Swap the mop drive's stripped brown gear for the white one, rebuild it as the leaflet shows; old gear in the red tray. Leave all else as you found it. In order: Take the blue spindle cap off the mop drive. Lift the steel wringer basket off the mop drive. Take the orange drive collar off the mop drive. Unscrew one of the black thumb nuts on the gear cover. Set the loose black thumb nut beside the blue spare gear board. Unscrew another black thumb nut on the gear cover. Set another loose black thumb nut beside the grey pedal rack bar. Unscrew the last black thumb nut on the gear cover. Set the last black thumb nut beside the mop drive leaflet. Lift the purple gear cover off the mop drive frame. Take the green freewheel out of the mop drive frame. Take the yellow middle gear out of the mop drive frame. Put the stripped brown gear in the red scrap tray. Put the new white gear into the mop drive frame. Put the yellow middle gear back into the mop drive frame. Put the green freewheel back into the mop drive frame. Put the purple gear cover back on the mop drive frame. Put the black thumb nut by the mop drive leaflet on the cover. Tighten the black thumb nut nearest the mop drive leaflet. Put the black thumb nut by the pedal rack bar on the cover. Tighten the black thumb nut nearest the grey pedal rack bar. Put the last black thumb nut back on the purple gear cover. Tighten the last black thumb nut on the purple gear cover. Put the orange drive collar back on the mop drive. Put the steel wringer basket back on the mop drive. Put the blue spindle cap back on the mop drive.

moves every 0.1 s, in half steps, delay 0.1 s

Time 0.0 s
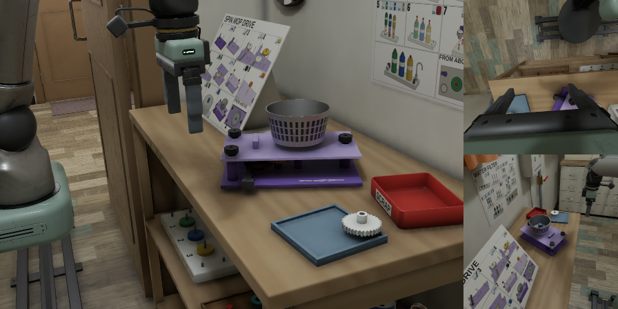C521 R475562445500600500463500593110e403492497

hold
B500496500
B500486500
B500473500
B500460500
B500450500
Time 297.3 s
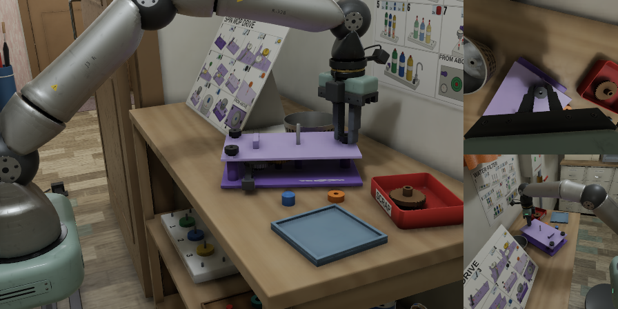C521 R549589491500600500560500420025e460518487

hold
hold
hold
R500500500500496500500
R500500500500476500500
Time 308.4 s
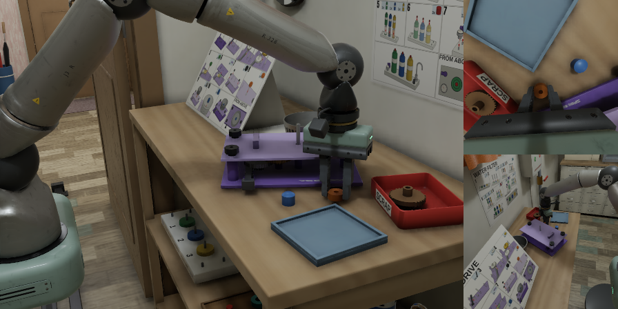C521 R539603460500600501410500544027e456510452

R491426520
R486416533
R481422548
R477432561
R472438568
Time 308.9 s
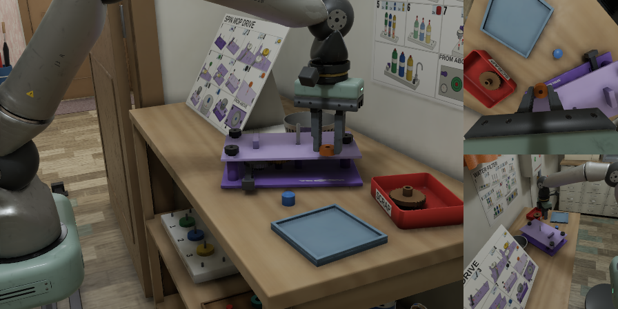C521 R535584469500600500410500544027e449504456

R471446573
R470452577
R472468570
R476488557
R483510540
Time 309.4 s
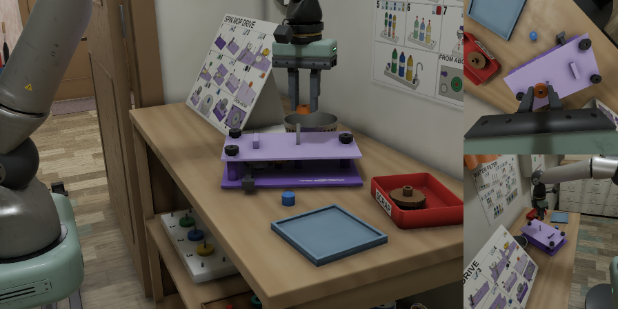C521 R527571488500600500410500544027e442499463

R492526522
R497526507
R500514500
hold
hold
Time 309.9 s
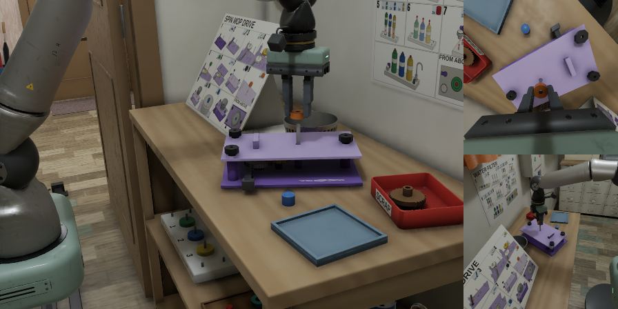C521 R526576492500600501410500544027e442499465

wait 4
R500502500
R500506500
R500514500
R500518500
R500522500
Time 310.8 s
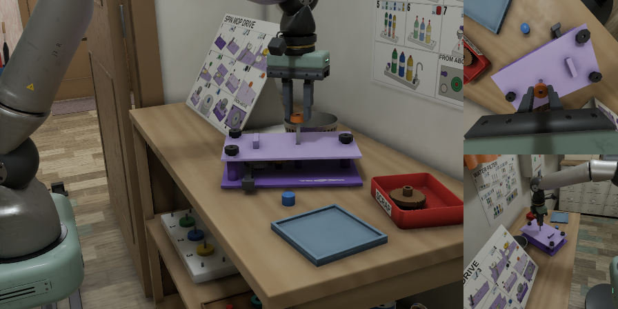C521 R526578492500600501410499544027e442499465

R500528500
R500540500
R500546500
R500536500
R500522500
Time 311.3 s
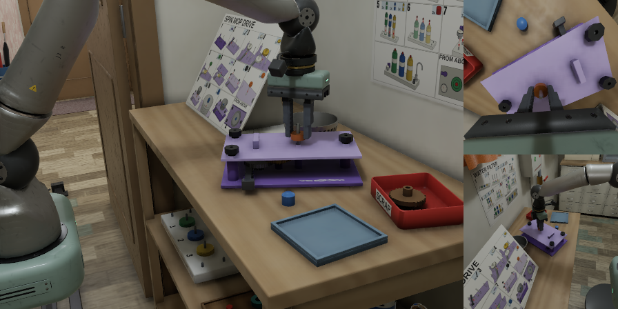C521 R526588492500600500410499544027e444500465

R500510500
hold
hold
R500500500500500500519
hold
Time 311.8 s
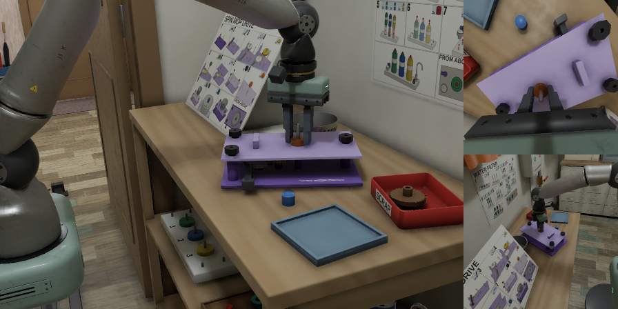C521 R526590492500600501410500544027e445501465

hold
hold
R500488500
R500468500
R500450500
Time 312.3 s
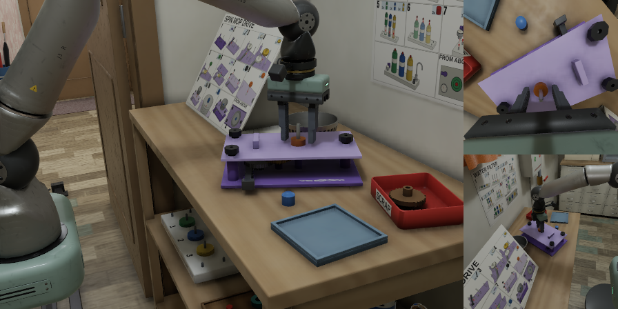C521 R526588492500600500410500544046e445500465

R500438502
R503444514500500500496
R511466535
R519492559
R523514579
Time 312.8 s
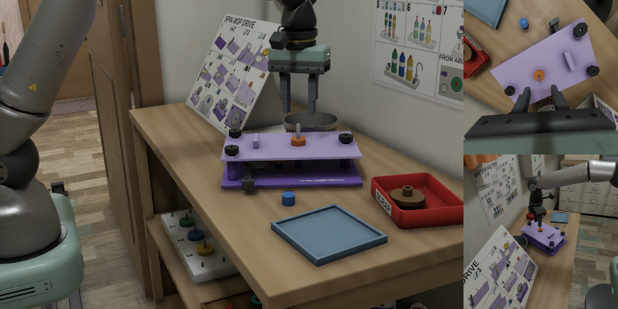C521 R528575499500600501410500544042e445501468

R525526591
R527532593
R527534591
R527534589
R523530577
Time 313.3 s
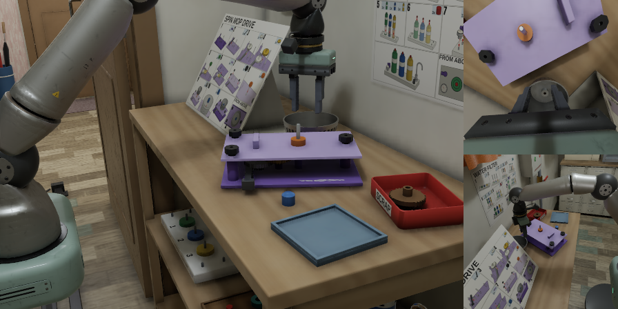C521 R534583522499600500410499544042e455510478

R517522558
R511512535
hold
R500500502
hold
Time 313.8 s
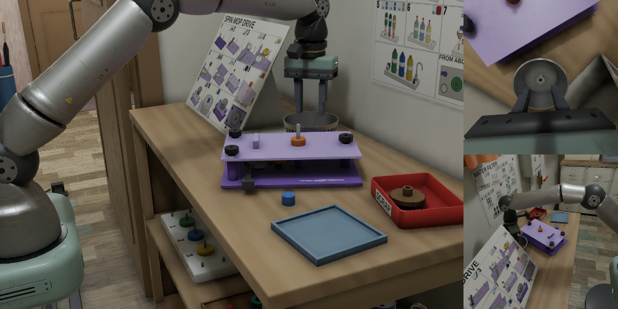C521 R537587533500600500410500544042e461519486

hold
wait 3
R500524500
R500552500
R502568500
R500568500
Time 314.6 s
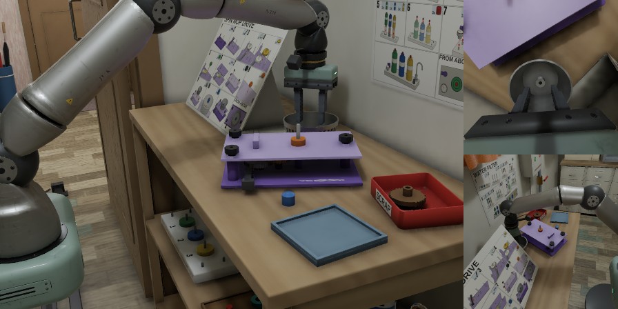C521 R537594533500600500410500544042e461520486

R500554498
R500532498
R500512500
hold
hold
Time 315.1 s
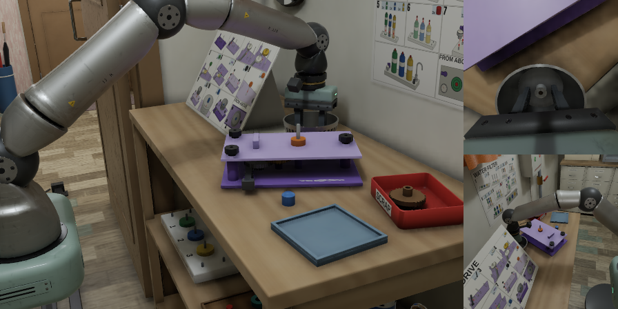C521 R537604533500600501410500544042e463522487

R500500500500500500460
R500500500500500500460
R500500500500500500464
hold
R500488500
R500466500
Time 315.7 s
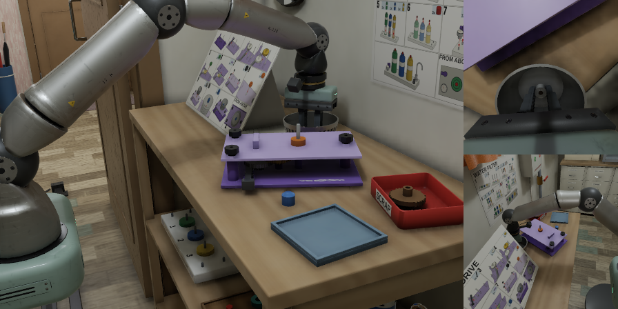C521 R537604533500600501410500544022e463522487

R499440496
R496416491
R491410473
R487416452
R481432430
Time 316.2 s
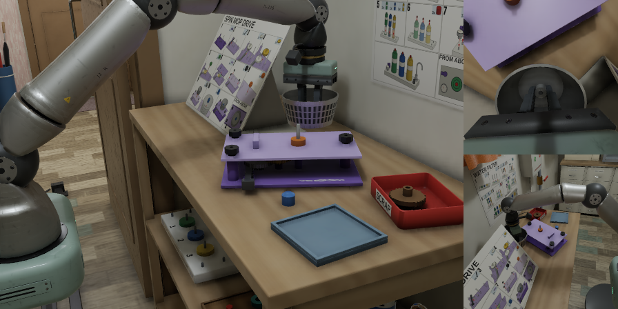C521 R537587530500600501410500544022e459517484

R474448417
R473462411
R473468407
R473476409
R476486413
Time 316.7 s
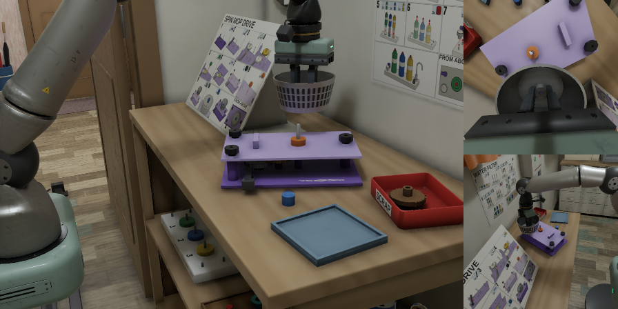C521 R530574508500600501410500544022e448503472

R481500432
R488516459498500500500
R495520483
R497510493
R500500498
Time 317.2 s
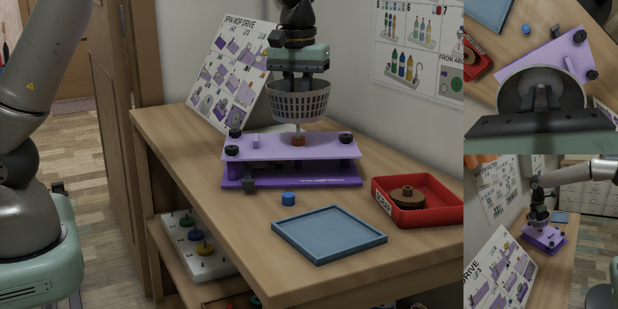C521 R526575492500600500410500544022e441498465

hold
hold
hold
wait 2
R500502500
R500506500
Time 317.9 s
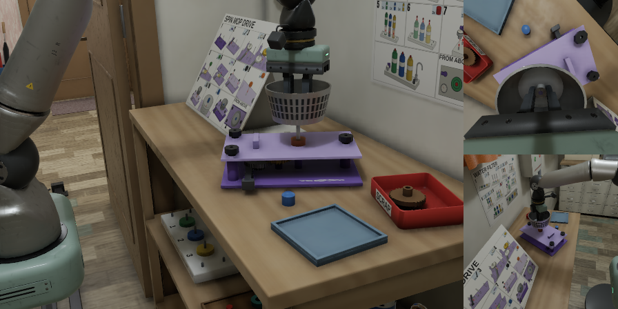C521 R526575492500600500410500544022e441498465

R500510500
R500514500
R500518498
R500520498
R500528500
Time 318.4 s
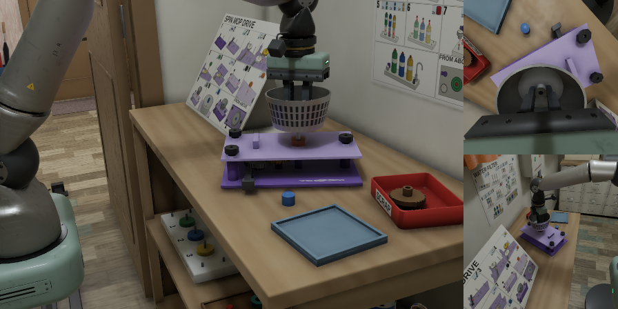C521 R526579492500600500410500544022e442499465

R500536500
R500528500
R500516500
R500508500
hold
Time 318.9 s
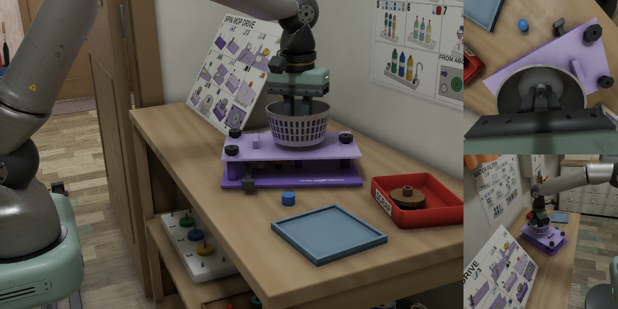C521 R526586492500600500410500544022e444500465

hold
R500502500500500500520
hold
hold
hold
R500488500
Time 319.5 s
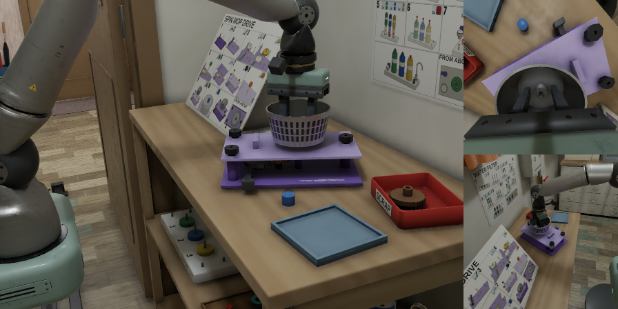C521 R526586492500600500410500544042e444500465

R500468500
R498442500
R500422500
R499420494
R497432484
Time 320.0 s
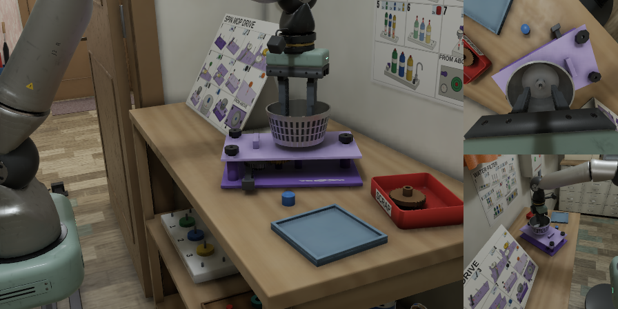C521 R526572492500600500410500544042e440498465

R491452463
R484476438
R479498419
R477514411
R480530412
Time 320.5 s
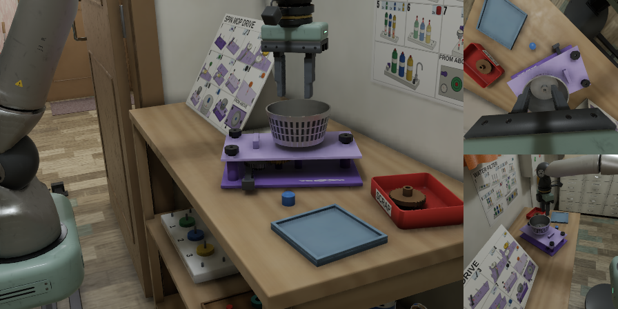C521 R522564479500600500410500544042e434494461

R481544418
R483562432
R487578452e506504479
R493588473
R498592488
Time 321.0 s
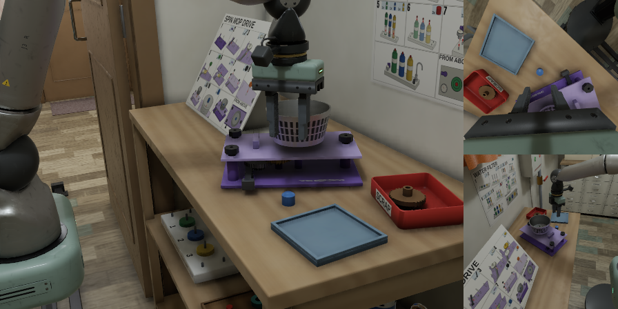C521 R518578459500600500410500544042e431493455

R500582500
R500560502
R500536500
hold
R500502500
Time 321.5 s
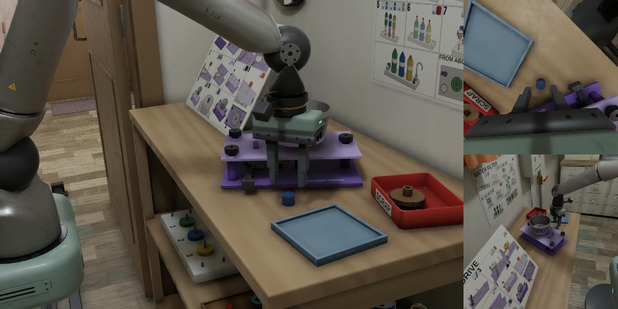C521 R517597458500600500410500544042e437496454

hold
R500500500
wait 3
R500522500
R500542500
R500540500
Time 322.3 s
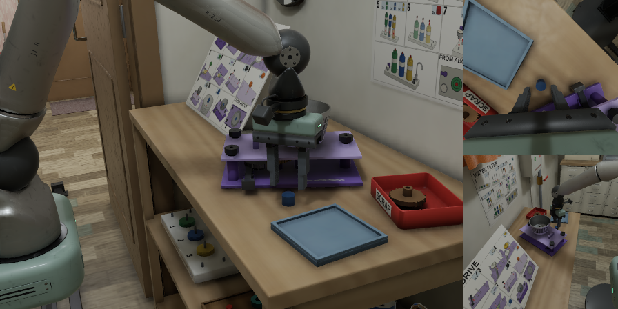C521 R517599458500600500410500544042e438497453

R498526500
R500514500
hold
hold
R500498500500500500460
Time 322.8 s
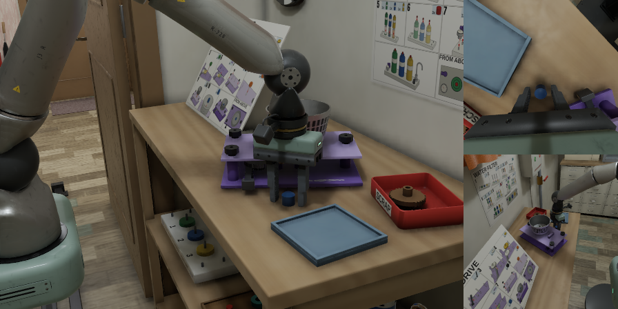C521 R517606458500600500410500544042e441498453

R500500500500500500460
R500500500500500500473
hold
R500496500
R500478500
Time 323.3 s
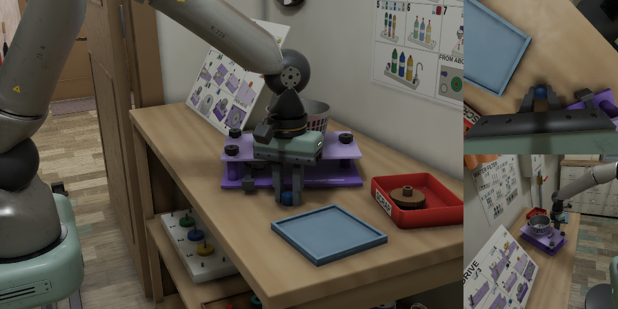C521 R517605458500600500410500544022e441498453

R500456500
R501430504
R502412510
R506404523
R509408535
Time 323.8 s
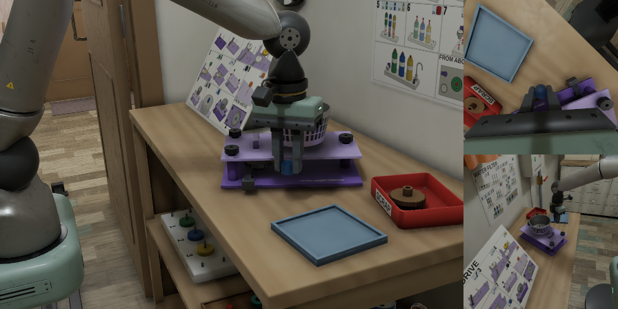C521 R518585460500600500410500544022e433494455

R511414549
R515420558
R516426564
R517430568
R517432570
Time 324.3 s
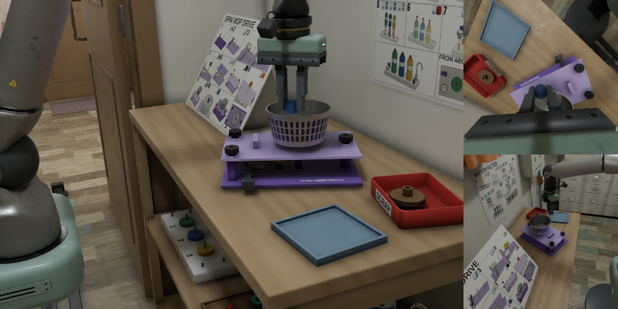C521 R521565474500600500410500544022e433494459

R517440568
R515464560
R513494550
R508532533
R506560519
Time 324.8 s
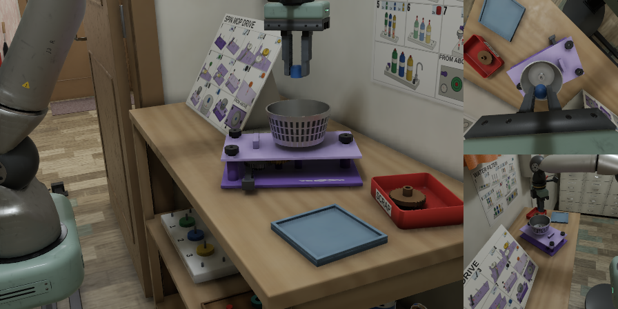C521 R525556491500600500410500544022e438497464

R503560507
R500548502
R498526498
hold
R500500500
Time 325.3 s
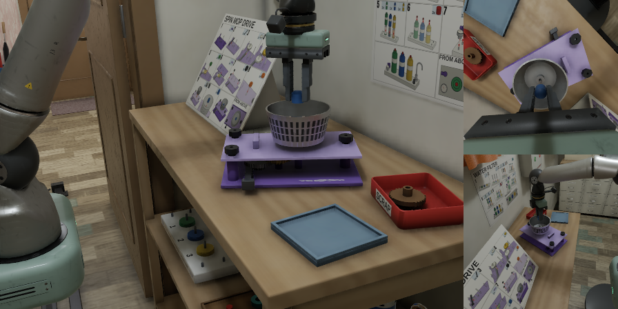C521 R525568492500600500410500544022e440498465

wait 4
R500502500
R502508500
R502526500
R500542500
R500542500
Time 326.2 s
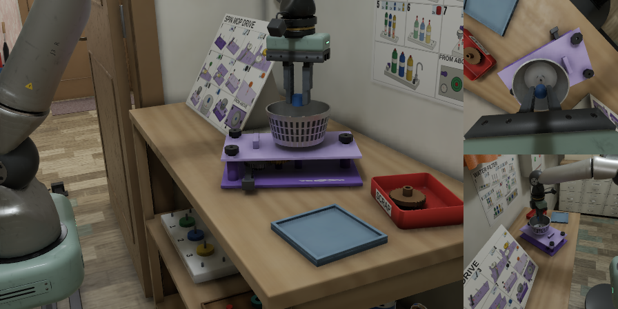C521 R526572492500600500410500544022e441498465

R500534500
R500526500
R500522500
R500518500
R500516500
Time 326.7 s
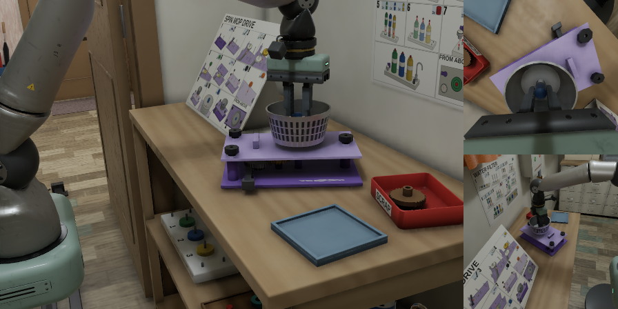C521 R526580492500600500410500544022e442499465

R500514500
R500516500
R500522500
R500528500
R500530500
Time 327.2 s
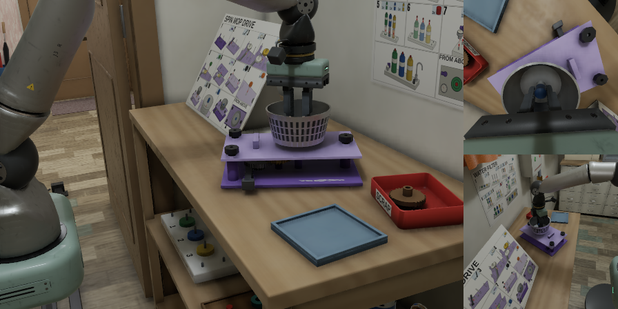C521 R526581492501600500410501544022e443499465

hold
hold
R500516500
R500504500
R500500500
R500498500
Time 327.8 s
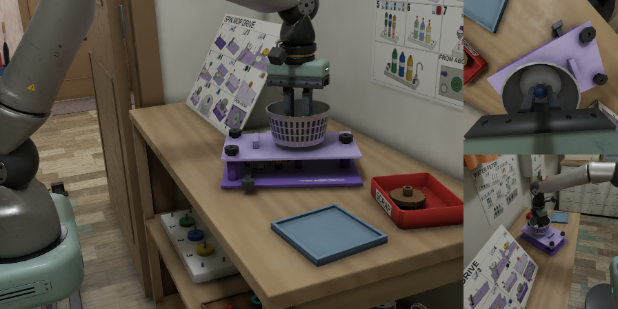C521 R526582492500600500410500544022e443499465

R500496500
hold
hold
R500496500500498500520
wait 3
R500492500
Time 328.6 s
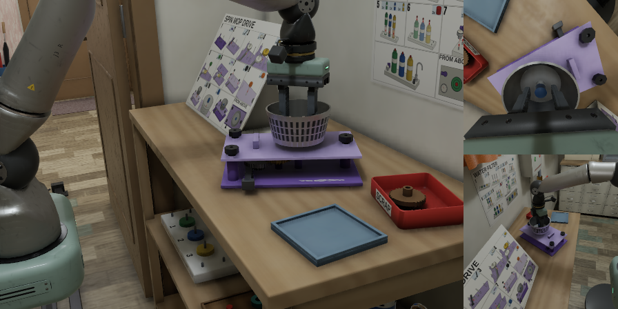C521 R526581492500600500410500543042e443499465

R500474500
R500452500
R500430500
R500418500500500500538
R500416500
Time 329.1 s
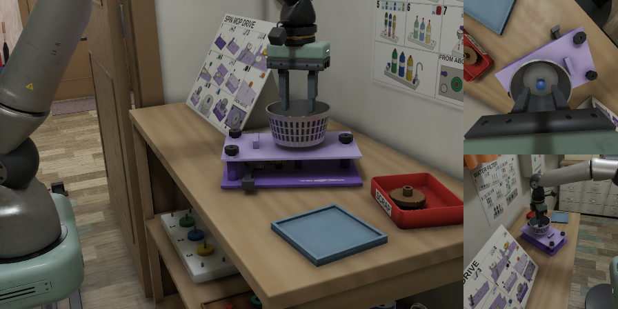C521 R526568492500600500410500543042e440498465

R500430500
R500448500
R500470500
R500488500
hold
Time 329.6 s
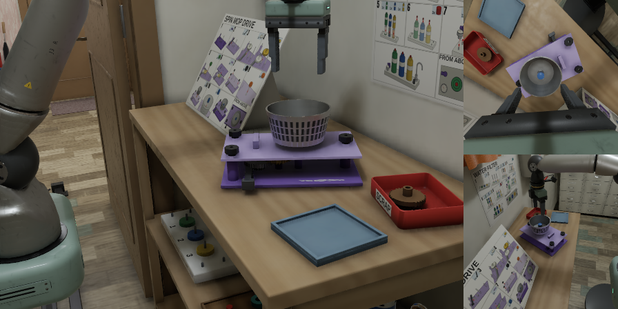C521 R526554492500600500410500543080e439497465

hold
hold
hold
hold
hold
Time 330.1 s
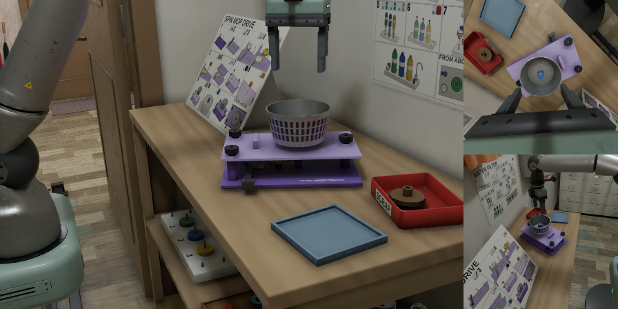C521 R526553492500600500410500543080e439497465

hold
hold
hold
hold
hold
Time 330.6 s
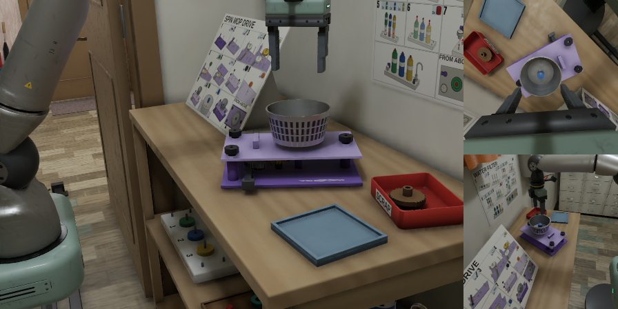C521 R526553492500600500410500543080e439497465

done
